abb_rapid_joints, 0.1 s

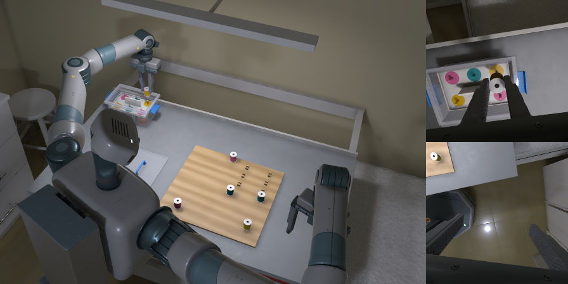R joints 25 113 1 120 -58 101 -151, 334 -502 363, 0 0 -100, 0 -100 0, 128. L joints 96 51 -97 59 -86 90 27, 702 545 144, 0 0 -100, 34 -94 0, 28. Torso joints 680. Base. Camera -430 -724 1431, 57 44 -69, 64 -77 4
T_ROB_R: MoveAbsJ [24.8,112.6,0.8,120.3,-58.0,101.3,-151.3], vmax, fine, tool0;
T_ROB_R: g_MoveTo 128.0;
T_ROB_L: MoveAbsJ [96.0,51.4,-97.0,58.7,-85.6,90.0,26.9], vmax, fine, tool0;
T_ROB_L: g_MoveTo 28.3;
Set_torso [680.4];
Set_base [0.0,0.0,0.0];

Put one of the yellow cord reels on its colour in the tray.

T_ROB_R: MoveAbsJ [24.7,112.7,0.9,120.3,-58.0,101.2,-151.3], vmax, fine, tool0;
T_ROB_L: MoveAbsJ [94.2,51.8,-96.9,58.9,-85.7,88.0,26.8], vmax, fine, tool0;
T_ROB_L: g_MoveTo 0.1;
